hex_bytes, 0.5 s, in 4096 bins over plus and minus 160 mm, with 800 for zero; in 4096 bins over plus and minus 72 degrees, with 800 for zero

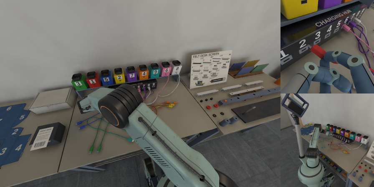R -170 553 473, 53 46 71, 68 27 -68, 12, tips 0 28 102, 6 -1 142, -7 -2 142. Base. Camera 644, 0 75 66, 100 0 0

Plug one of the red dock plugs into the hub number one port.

5B285D90D77B5DE9CDDEF800800800800800800800800800800800800
